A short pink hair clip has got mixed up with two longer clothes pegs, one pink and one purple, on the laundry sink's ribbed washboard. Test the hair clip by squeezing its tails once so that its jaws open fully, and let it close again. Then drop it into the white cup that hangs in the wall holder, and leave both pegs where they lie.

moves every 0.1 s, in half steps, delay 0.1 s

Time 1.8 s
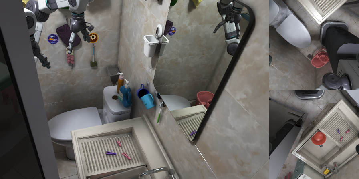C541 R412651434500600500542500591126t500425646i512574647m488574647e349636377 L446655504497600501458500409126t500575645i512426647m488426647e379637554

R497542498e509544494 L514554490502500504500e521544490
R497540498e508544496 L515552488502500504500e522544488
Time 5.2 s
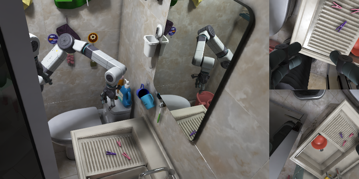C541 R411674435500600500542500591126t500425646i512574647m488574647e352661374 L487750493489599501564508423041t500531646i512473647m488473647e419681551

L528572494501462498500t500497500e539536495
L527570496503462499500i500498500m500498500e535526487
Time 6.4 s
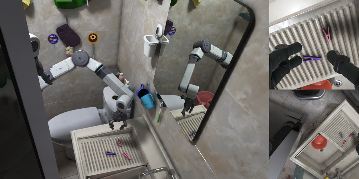C541 R412674435500600500542500591126t500425646i512574647m488574647e352662374 L505799490489599499599511499037t500528645i512474647m488474647e440698539

L518574498503464499500e530552484
L516566498503466499500
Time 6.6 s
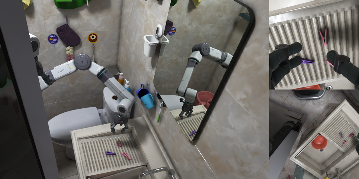C541 R411674434500600500542500591126t500425646i512574647m488574647e352661374 L508807490490599498599510513037t500528645i512474647m488474647e443703538

L512556496501470498500
L507540497501478498500
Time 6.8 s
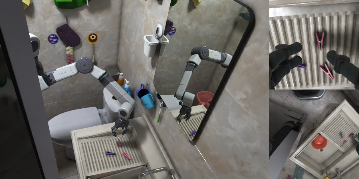C541 R412674435500600500542500591126t500425646i512574647m488574647e352661374 L510814490490599498596510525037t500528645i512474647m488474647e445708535

L504526498501486498500
L501512498500494500500
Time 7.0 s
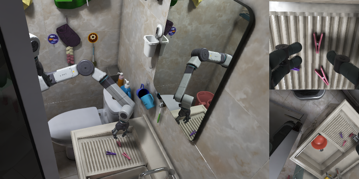C541 R412675435500600500542500591126t500425646i512574647m488574647e352661374 L511819489490600497594510533037t500528645i512474647m488474647e447710534

L498502499500498500500
L497496501
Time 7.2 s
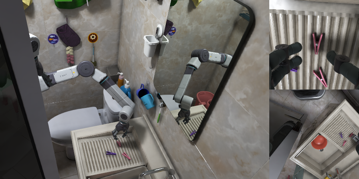C541 R411674434500600500542500591126t500425646i512574647m488574647e352661374 L511820489490599497593510534037t500528645i512474647m488474647e448711533

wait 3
L497494498
L494492498
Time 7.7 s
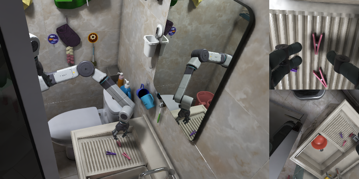C541 R411674435500600500542500591126t500425646i512574647m488574647e352661374 L511820489490599497593510534037t500528645i512474647m488474647e448711533

hold
hold
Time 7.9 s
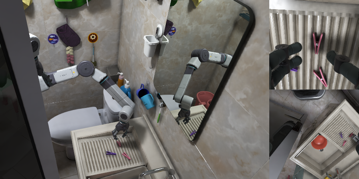C541 R412675435500600500542500591126t500425646i512574647m488574647e352661374 L511820489490599497593510534037t500528645i512474647m488474647e447711533

hold
L499508502t500499500i500501500m500501500
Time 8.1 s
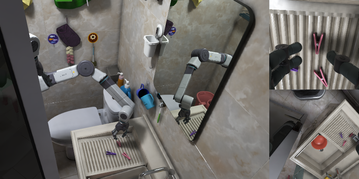C541 R411674435500600500542500591126t500425646i512574647m488574647e352661374 L511820489490600497593510534037t500528645i512474647m488474647e447711533

L502520504t500494499i500504499m500504499
L501530506503498499500t500498500i500502500m500502500
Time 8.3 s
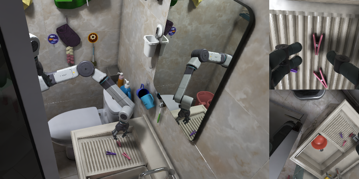C541 R411674435500600500542500591126t500425646i512574647m488574647e352661374 L511821490490599497593510534036t500527645i512474647m488474647e448711533

L499536504504498501500t500495499i500504499m500504499
L496542502t500501500i500500501m500500501
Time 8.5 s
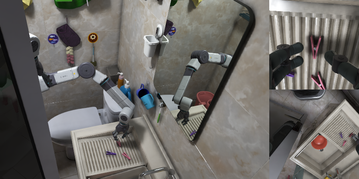C541 R412675435500600500542500591126t500425646i512574647m488574647e352661374 L511825490490600499593510535031t500525645i512476646m488476646e449713532

L496540499502498501500
L493534500t500502501
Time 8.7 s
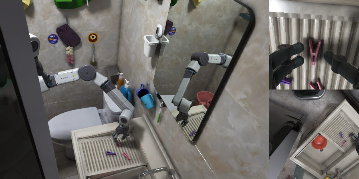C541 R412675434500600500542500591126t500425646i512574647m488574647e352661374 L511830491490599499593510535030t500524645i512477646m488477646e450716530

L494524498i500499500m500499500
L496514499
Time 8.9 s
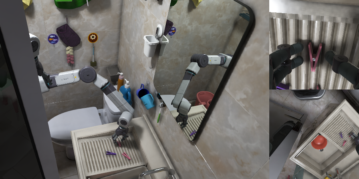C541 R412675435500600500542500591126t500425646i512574647m488574647e352661374 L511834491489599500593510536032t500525645i512476647m488476647e451719529

L497508501
hold
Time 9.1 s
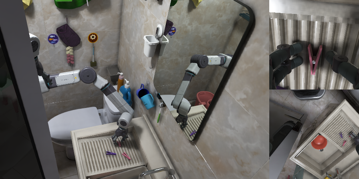C541 R412674435500600500542500591126t500425646i512574647m488574647e352661374 L511836491489599500593510536033t500526646i512476647m488476647e451720529

L497498498
L497496498
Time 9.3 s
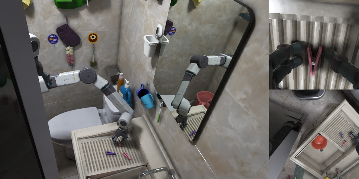C541 R411674435500600500542500591126t500425646i512574647m488574647e352661374 L511836491489599500593510536033t500526646i512475647m488475647e451720529

hold
Lt500497500i500503500m500503500
Lt500494500i500505500m500505500
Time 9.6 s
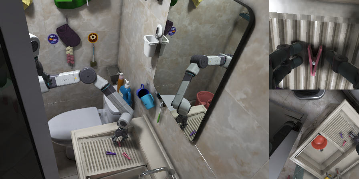C541 R412674435500600500542500591126t500425646i512574647m488574647e352661374 L511836491489599500593510536033t500526646i512475647m488475647e451720528

Li500506500m500506500
Lt500494500i500506500m500506500
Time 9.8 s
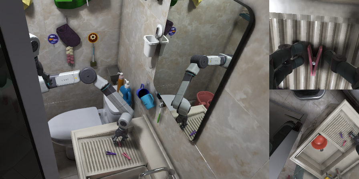C541 R412674435500600500542500591126t500425646i512574647m488574647e352661374 L511836491489599500593510536026t500522646i512478647m488478647e451720528

Lt500494500i500506500m500506500
Lt500494500i500506500m500506500
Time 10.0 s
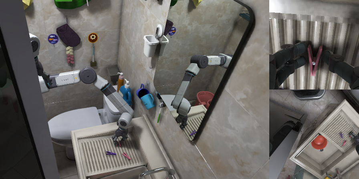C541 R412675435500600500542500591126t500425646i512574647m488574647e352661374 L511836491489599500593510536020t500519646i512482647m488482647e451720528

Lt500494500i500506500m500506500
Lt500498499i500502499m500502499
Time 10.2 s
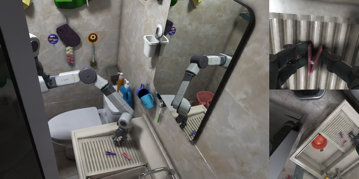C541 R412675435500600500542500591126t500425646i512574647m488574647e352661374 L511836491489599500593510536015t500517646i512484647m488484647e451720528

Lt500488495i500509496m500508496
Lt500479489i500517492m500516493
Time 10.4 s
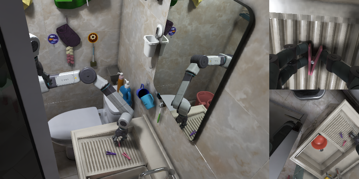C541 R411675435500600500542500591126t500425646i512574647m488574647e352661374 L511836491489599500593510536014t500516646i512484647m488485647e451720528

Lt500472485i500522490m500521491
Lt500476486i500518492m500520491
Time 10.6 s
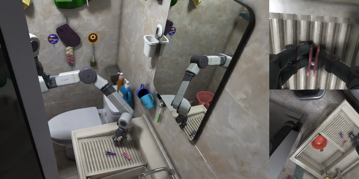C541 R412675435500600500542500591126t500425646i512574647m488574647e352661374 L511836491489599500593510536007t500512644i512489645m488486646e451720528

Lt500482491i500512495m500517493
Lt500485493i500510496m500515494
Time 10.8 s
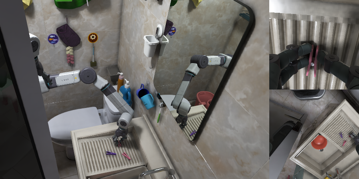C541 R412675435500600500542500591126t500425646i512574647m488574647e352661374 L511836491489599500593510536006t500511644i512489645m488487646e451720528

hold
Lt500487494i500508497m500512495
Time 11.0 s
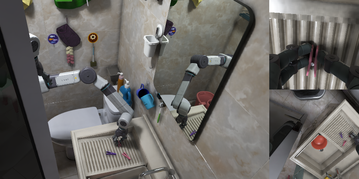C541 R412675435500600500542500591126t500425646i512574647m488574647e352661374 L511836491489599500593510536007t500512644i512489645m488487646e451720528

Lt500491496i500505499m500509497
L497494501t500493498i500503500m500507498
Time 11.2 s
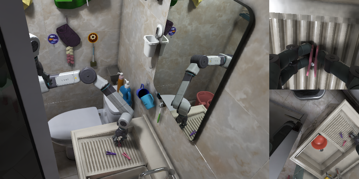C541 R412675435500600500542500591126t500425646i512574647m488574647e352661374 L511836491489599500593510536007t500512644i512489645m488487646e451720528

L497486501t500495498i500502499m500505498
L497476501t500496498i500502499m500504498
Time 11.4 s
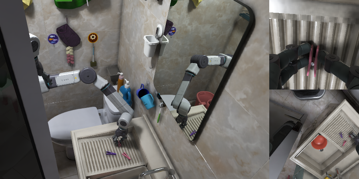C541 R412675435500600500542500591126t500425646i512574647m488574647e352661374 L511836491489599500593510536009t500513645i512487646m488486646e451720529

L498458499t500497499i500502499m500504499
L497438501501502498500m500504499
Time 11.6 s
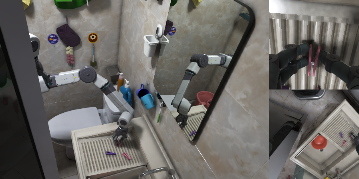C541 R412675435500600500542500591126t500425646i512574647m488574647e352661374 L511833491489599500593510536012t500514645i512485647m488486646e451719529

L496418502502504497500t500496499i500503499m500503499
L495400504502506494500
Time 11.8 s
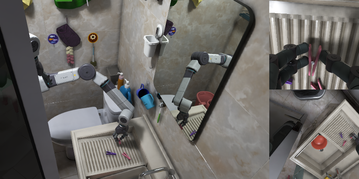C541 R412675435500600500542500591126t500425646i512574647m488574647e352661374 L511826491490600500593509535013t500515646i512485647m488485647e449715530

L497390505504512491500t500496498e471446526
L495390508505516489500e468458539
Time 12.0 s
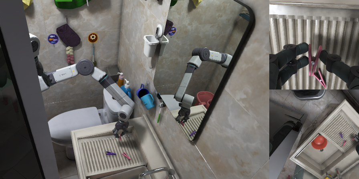C541 R412674434500600500542500591126t500425646i512574647m488574647e352661374 L511815491493600501594506532014t500516646i512484647m488485647e447708533

L495390508505520484500e465458539
L496388509507524478500m500502499
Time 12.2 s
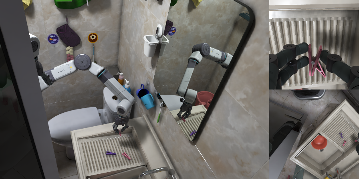C541 R412675434500600500542500591126t500425646i512574647m488574647e352662374 L511804493498600503597501526014t500516646i512484647m488485646e443703537

L495392511510528478500
L494390513511528479500
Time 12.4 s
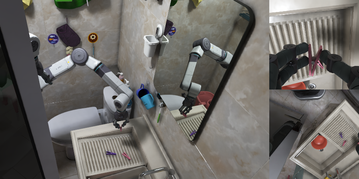C541 R412674435500600500542500591126t500425646i512574647m488574647e352661374 L511792494507600505598492517014t500516646i512484647m488485646e438697542

L495390516513528480500
L495394516513526480500
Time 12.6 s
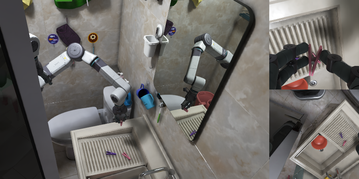C541 R411675435500600500542500591126t500425646i512574647m488574647e352661374 L510780495516598508598483505014t500516646i512484647m488485646e432691545

L495392518514526478500
L495396518516526479500
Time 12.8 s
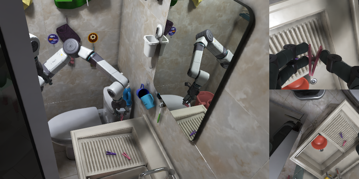C541 R412675434500600500542500591126t500425646i512574647m488574647e352661374 L511766498527595511596473492014t500516646i512484647m488485646e424684549

L496394521518526480500
L496394521519526482500
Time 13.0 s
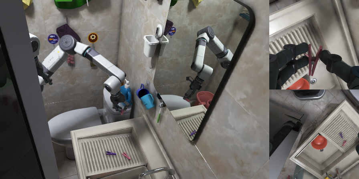C541 R412675435500600500542500591126t500425646i512574647m488574647e352661374 L511758500534593513593469483014t500516646i512484647m488485646e421682550

L495394523519524482500e460482517
L496394524519524482500e466498526
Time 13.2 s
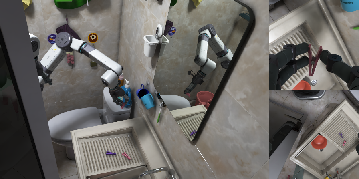C541 R411675435500600500542500591126t500425646i512574647m488574647e352661374 L511746503542589516589464471014t500516646i512484647m488485646e416679552

L497398527521524483500e474506528
L499396528522522481500e471500522
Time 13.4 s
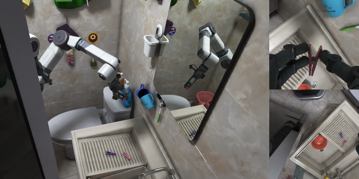C541 R411675434500600500542500591126t500425646i512574647m488574647e352661374 L511735505549585518583460461014t500516646i512484647m488485646e411679555

L500394529525522480500
L499396528525522480500
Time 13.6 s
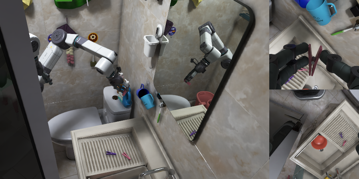C541 R412675435500600500542500591126t500425646i512574647m488574647e353661374 L511724509557580520576458451014t500516646i512484647m488485646e408679558

L499394531526520481500
L500396533526520481500
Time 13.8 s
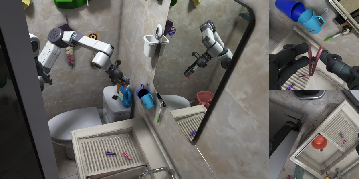C541 R412674435500600500542500591126t500425646i512574647m488574647e353662374 L512713512564573522569458441014t500516646i512484647m488485646e404678560

L501398534526518481500
L503402535527516484500
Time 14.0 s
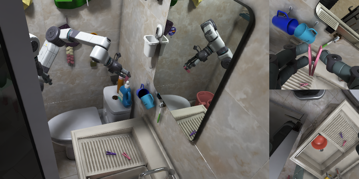C541 R411674434500600500542500591126t500425646i512574647m488574647e353662374 L512701516571566524561460432014t500516646i512484647m488485646e400677561

L506402535530516484500
L507398536531516482500
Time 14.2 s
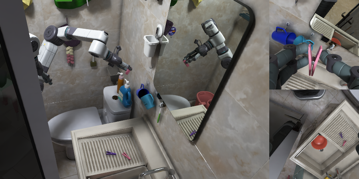C541 R411675435500600500542500591126t500425646i512574647m488574647e353662374 L513691520576560526554464424014t500516646i512484647m488485646e397676561

L506402538530514484500
L509400542530514484500
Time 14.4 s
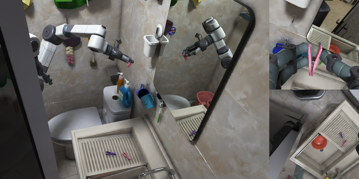C541 R412675435500600500542500591126t500425646i512574647m488574647e353662374 L515680524581552528548470417014t500516646i512484647m488485646e394675561

L513404542530514484500
L516406544531512482500
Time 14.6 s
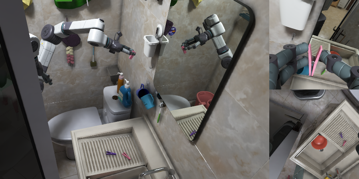C541 R411675434500600500542500591126t500425646i512574647m488574647e353662374 L516670529585544529542477412014t500516646i512484647m488485646e393675562

L520408546532510485500
L526410548529508485500
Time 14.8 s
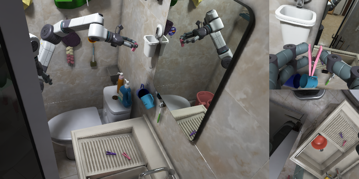C541 R411674435500600500542500591126t500425646i512574647m488574647e353662374 L519660534589535530536485408014t500516646i512484647m488485646e392674562

L536418547525506488500
L543424547519504489500
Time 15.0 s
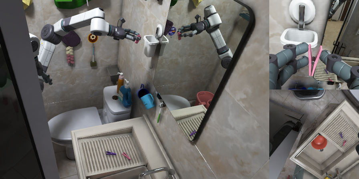C541 R411674435500600500542500591126t500425646i512574647m488574647e353662374 L522650540591528530533493406014t500516646i512484647m488485646e393674561

L548440543513502492500
L548462536508500496500
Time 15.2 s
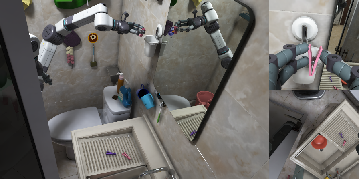C541 R412675435500600500542500591126t500425646i512574647m488574647e353662374 L528643545592523530532498405014t500516646i512484647m488485646e396674559

L540478524
L527490513
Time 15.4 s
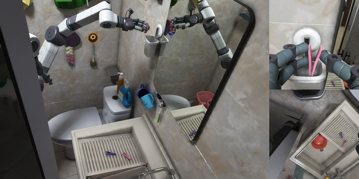C541 R412675435500600500542500591126t500425646i512574647m488574647e353662374 L534640549593522531532500405014t500516646i512484647m488485646e400673556

L511494505
L499496502501502498500
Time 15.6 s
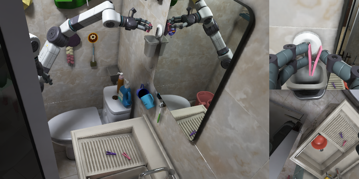C541 R412675434500600500542500591126t500425646i512574647m488574647e353662374 L537639550593521531532500405014t500516646i512484647m488485646e403673554

hold
hold
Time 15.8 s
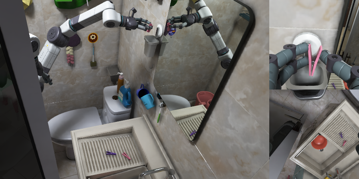C541 R411674434500600500542500591126t500425646i512574647m488574647e352662374 L537639550593521530531500405014t500516646i512484647m488485646e404674554

L497496498
hold
